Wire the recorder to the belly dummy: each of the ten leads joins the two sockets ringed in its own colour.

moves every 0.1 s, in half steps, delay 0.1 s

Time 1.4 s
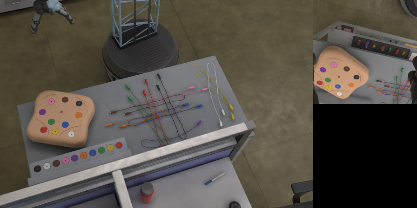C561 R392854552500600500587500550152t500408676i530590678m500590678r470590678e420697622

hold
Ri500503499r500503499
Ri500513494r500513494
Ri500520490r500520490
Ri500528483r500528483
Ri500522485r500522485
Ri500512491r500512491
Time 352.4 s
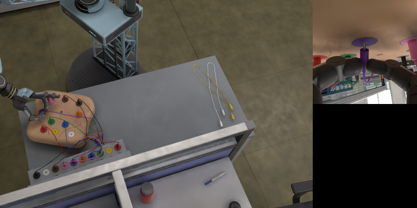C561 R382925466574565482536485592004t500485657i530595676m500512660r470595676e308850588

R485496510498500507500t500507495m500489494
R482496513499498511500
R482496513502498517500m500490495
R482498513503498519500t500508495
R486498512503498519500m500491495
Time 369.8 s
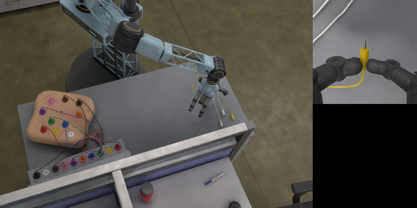C561 R591933495495600493444491418004t500484658i530595676m500512660r470596676e487822509

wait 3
R490508501500502500500
R480518501500504500500
R464532502500508500500
R454540502500510500500e470506484
R449546502500512500500e466508482
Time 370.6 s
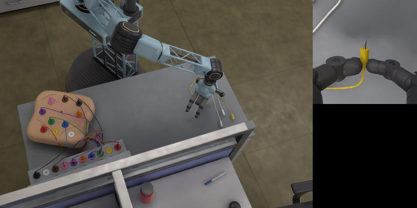C561 R585939495495600493440491420004t500484658i530595676m500512660r470596676e483822507

R450546503502510499500e470508484
R459542504500508500500e475508487
R467538502500506500500
R483530502
R493524501t500509495i500499500m500485491r500499500
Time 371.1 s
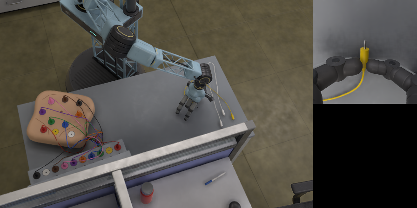C561 R576949495495600493435491424004t500484658i530595676m500512660r470596676e478824504

R500512500t500503498i500499500m500495497
R500508500t500499500i500499500m500501500r500499500
R499508498502502499500i500499501r500499501
R499510498t500498500m500501500
Rm500501500
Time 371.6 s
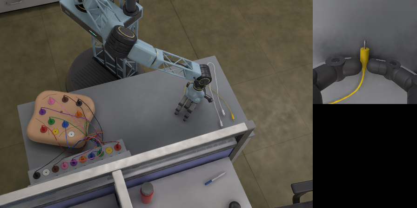C561 R576950495494599492435490425006t500483658i530597675m500513660r470597675e480825504

R497508500t500496500m500504500r500498501
Rt500495500i500506497m500507500r500506497
Rt500497500i500513493m500507500r500508496
Ri500524485m500504500r500522486
Ri500519487m500501500r500521486
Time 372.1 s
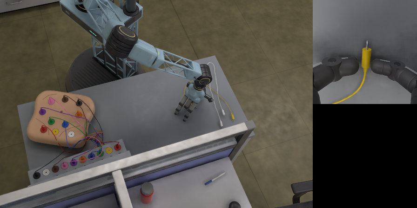C561 R576951496494599492435490425017t500479657i530609669m500520660r470606671e480825504

Ri500516488m500499500r500520484
Rr500510492
Rt500500502r500505496
R500502497t500503501m500497500
Rt500504501m500495500
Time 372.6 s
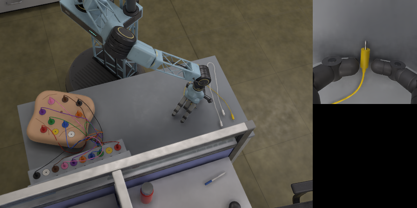C561 R576951495495600493434492425015t500480657i530625657m500519660r470625657e479825504

R502504496m500495500
Rt500503501m500495500
Rt500499501m500498500
Rt500500499i500499501m500496498r500498502
Rt500503498i500495504m500491495r500494505
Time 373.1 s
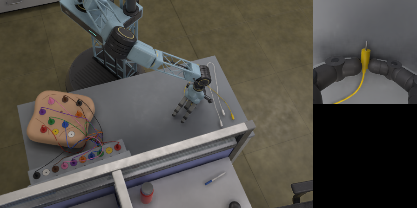C561 R576951495495600493434492425008t500483657i530625657m500514661r470625657e479826504

Rt500506497i500491507m500487492r500493506
Ri500492507m500489494r500493506
R499492498t500508496i500492506m500486491r500492506
R499476498i500492506m500485491r500492506
R492456497500496500500t500510496i500492505m500484491r500492506
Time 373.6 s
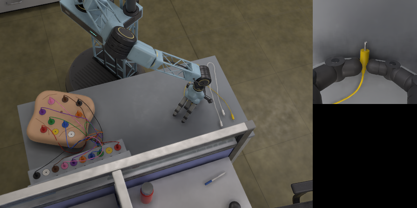C561 R576950495495600493434491425005t500484656i530613667m500512659r470613666e479824504

R479436494500490500500t500510495i500492505m500484491r500492505e467460499
R455436488500478500500t500511495i500492505e445460492
R431446481500464500500i500492505m500483490r500497502e422460486
R404460472501450502500r500495503e401462483
R386462466501440502500e381462484
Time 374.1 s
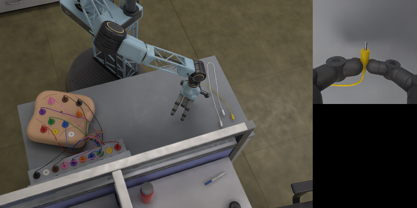C561 R563936491497600492455491411004t500485656i530601674m500512659r470606672e463814501

R375462462501434502500i500499500r500498501e368464487
R372460462500432500500r500499500e360466494
R372460462500434500500e358472501
R374462464501434502500i500497501r500498501e362478508
R376460464501436502500r500496502e364482514
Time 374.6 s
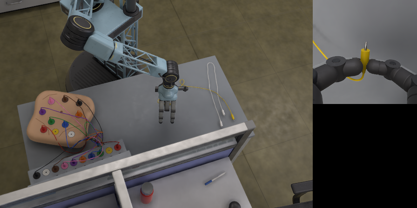C561 R531926481502600491512491401004t500485657i530599675m500512659r470602673e427805500

R376462464501436502500e367488520
R378462465500436503500i500497501e371492525
R379464467500436503500e379496531
R381464466498438504500r500498501e383498535
R378464465495436507500e389496543
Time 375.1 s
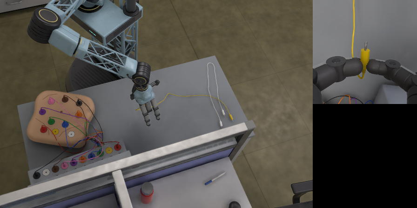C561 R500916472505600492563490423004t500485657i530595676m500512659r470598675e394803507

R375460462491434508500e396488550
R371460464485434510500e398482559
R371462464479434510500e397480568
R376470464474438509500e397486573
R383474466471440506500
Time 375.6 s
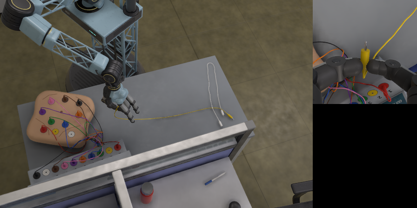C561 R468907461506598480595488472004t500485657i530595676m500512659r470597676e366800522

R392478467471444504500e415470589
R395482467472448501500e429456595
R399486468472450498500e422482594
R406490470474454494500e407526585
R411494471475458492500e402558579
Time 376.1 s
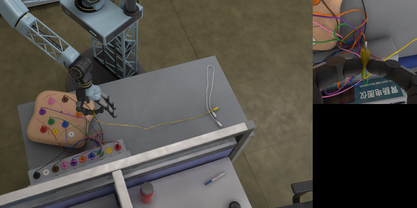C561 R442902452520591463597487521004t500485657i530595676m500512659r470597676e344797545

R419496470477460491500e407574573
R424498473478462490500e414588569
R427498473480464489500e422600562
R432500477482466489500e429612556
R434500475482468489500e440624547
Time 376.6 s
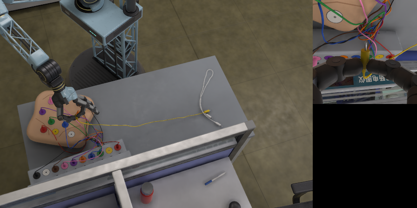C561 R424901445542580458583485554004t500485657i530595676m500512659r470597676e322820561

R435502477485468489500e450632540
R438502477487468488500
R439500476490470488500
R442500476490472488500
R461500486492480491500
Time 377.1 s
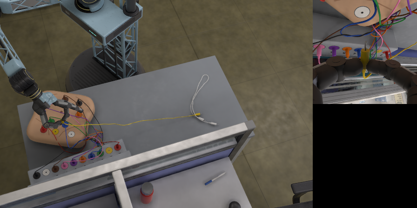C561 R408901439561571464563484576004t500485657i530595676m500512659r470597676e314851568

R483502496
R500500500
hold
hold
hold
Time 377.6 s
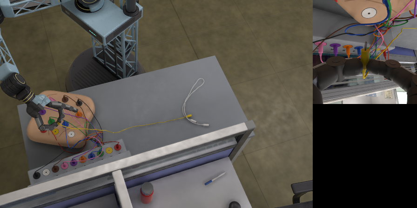C561 R406902438564569465560484578004t500485657i530595676m500512659r470597676e314855568

hold
hold
hold
hold
hold
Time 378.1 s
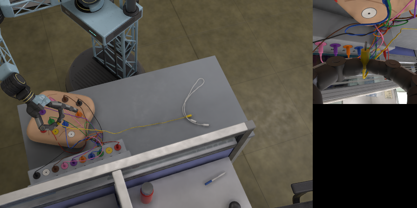C561 R406902439563569465560484578004t500485657i530595676m500512659r470597676e314855568

hold
R499500498500498500500
R487508490496486495500
R476520481494476490500
R484548485495480491500e513582484
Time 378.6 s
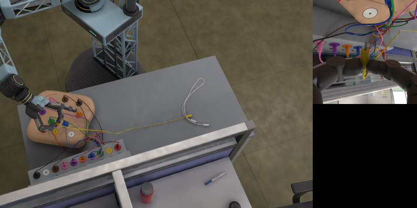C561 R404903437568566469553484583004t500485657i530595676m500512659r470597676e315862566

R503566495e509560492
R511574504e506546500
R501572504
R493560504
R493542504
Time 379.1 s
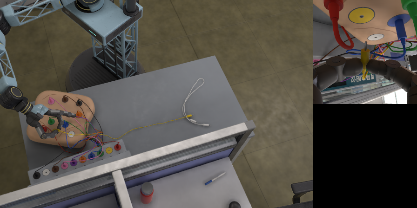C561 R404920437571565471549484586004t500485657i530595676m500512659r470597676e317875566

R497522503t500508496i500501500m500485492
Rt500506497i500504498m500488494r500502499
Rt500504499i500507497m500492497r500506497
Rt500502500i500511494m500495498r500510494
Ri500512493r500512493
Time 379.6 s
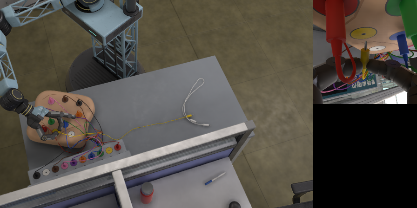C561 R403923437571565471549484586005t500484658i530601673m500513661r470602673e317876566

R500500500t500503499i500511493m500494497r500511493
R497502500i500508495r500508495
R493508501i500506496r500505496
R490512501
R490512504
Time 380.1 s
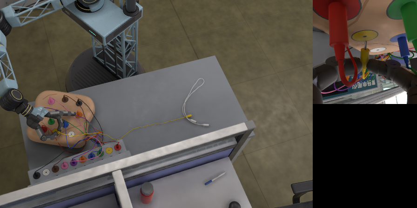C561 R403924437570565471549484585006t500484658i530613666m500513661r470613666e317876566

R494510505
hold
R498502501
hold
hold
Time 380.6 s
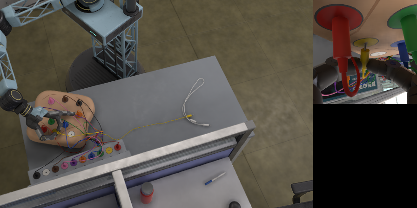C561 R402926437571565471549484586006t500484658i530614665m500512660r470614665e316877567

R495500504
R492498507498500501500r500501500
R488496510498500504500
R488494513498500507500r500500501e494490511
R483494514500498513500i500500501r500498501
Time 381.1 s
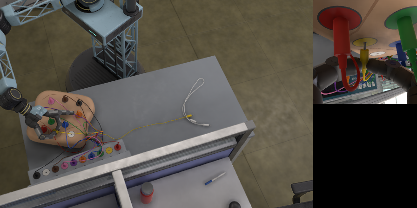C561 R400925439569566470550487586005t500484658i530614665m500512660r470616665e315876569

R483494514503498516500i500499501m500494497r500499501
R485494513506498519500t500504498i500496502m500493497
R489498512506498516500t500505497i500498501m500492496r500497502
R492498507505498512500i500495503r500498501
Rt500506496i500494504m500491495r500498501
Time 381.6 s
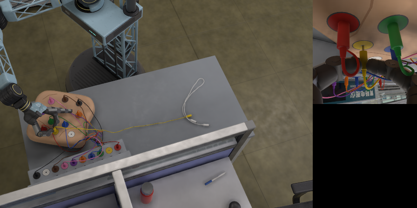C561 R396924442560576474550490586005t500484658i530611667m500512660r470612667e314865568

Rt500507496i500492505m500490494r500495503
Ri500492504m500489494r500493505
R500500500i500493504r500492505
Rt500508496i500493503r500493504
Rt500509495i500496502m500487493r500497502
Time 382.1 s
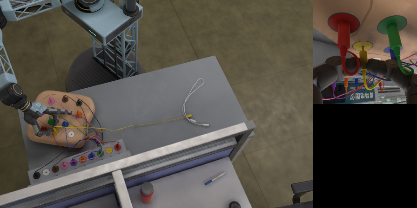C561 R396924442559576474550490586005t500484658i530600674m500512660r470604672e314864568

R498500501500500503500i500502499m500486492r500499500
R498502504502500506500i500507497r500502499
R498506504502498506500t500510494i500508496m500485491r500503498
R498510501m500484491r500504498
R498510501501500502500t500508495i500507496m500488493r500506496
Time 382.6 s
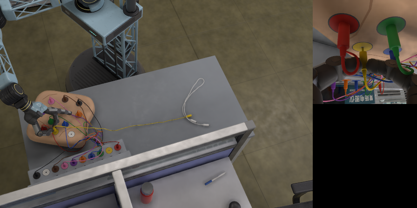C561 R396924442557578475550491586005t500484659i530605671m500512661r470605671e315862567

Rt500502498i500513491m500497497r500512491
Rt500498499i500516489m500504499r500514490
Rt500497499i500514489m500505499r500515489
Rt500497500m500506500
Ri500505495m500503500
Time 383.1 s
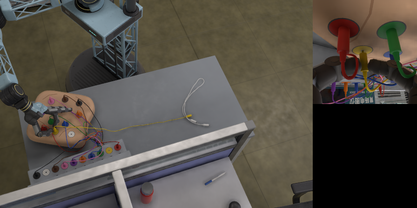C561 R396925442557578475550491586011t500482658i530623659m500516660r470623659e315862567

Rr500502498
R502500499
R506502495i500502499
R512504492t500502500m500499500
R510504494t500505500i500499501m500496500
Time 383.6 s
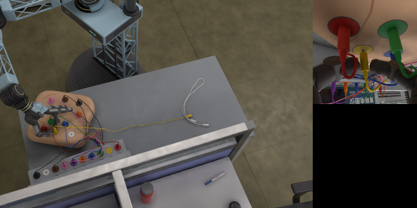C561 R397926442557578475550491586013t500481658i530626655m500517659r470622659e315862566

hold
Rt500501500m500499500
Rt500505497i500497502m500491495r500501499
Rt500512492i500493506m500480488r500497502
Rt500518488i500492506m500472481r500494505
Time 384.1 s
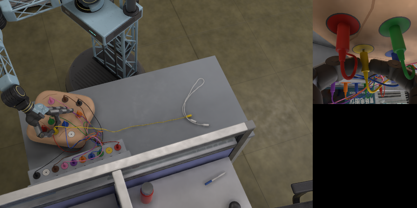C561 R397926441557578475550491586007t500484658i530622659m500514659r470620661e315862565

R501504502i500492506r500492506
R500508503t500518488i500492506r500494504
R500514503i500492505r500496503
R500518503i500492505r500499501e500514503
R500520503i500492505e500516503
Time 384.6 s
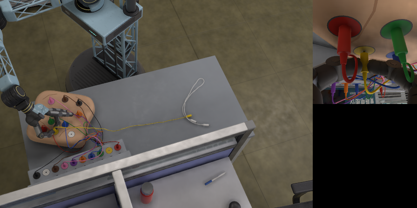C561 R397927441557578475550491586006t500484658i530612666m500513659r470608670e315863565

R501524502e501520502
Re500510503
R503518503
hold
hold
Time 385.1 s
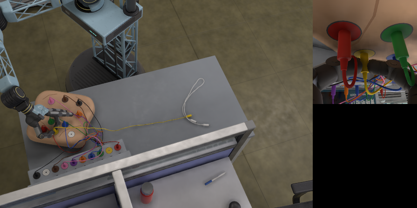C561 R397928441557578476550490586006t500484658i530612666m500513659r470609670e316864565

R503512503
R503508503t500518489i500494504m500474483
R503504503t500513492i500497502m500480488r500504497
R503500503t500503497i500504497m500494497r500511492
Rt500496500i500511492m500504501r500509493
R501500502t500495500i500511492m500506501r500509493
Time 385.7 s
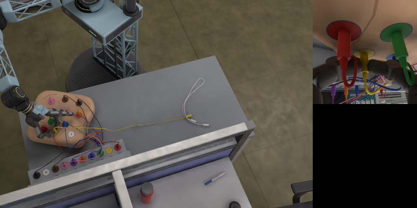C561 R397928441557579476550490586007t500483658i530613666m500513659r470615666e315863565

Rt500495500i500511491m500507501r500508493
Ri500505496m500505501r500507494
Rt500499500m500501500
Rm500499500r500503497
R500498500i500499501
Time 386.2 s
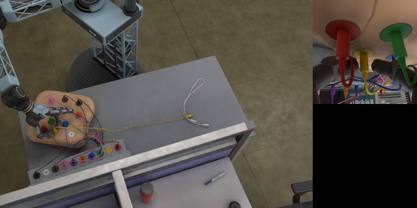C561 R397928441557578475550491586018t500479657i530626656m500520660r470624658e315863565

R495488504
R490474506498500501500r500503497
R480450499494500505500e493472514
R475434490491500511500
R473424478489500515500
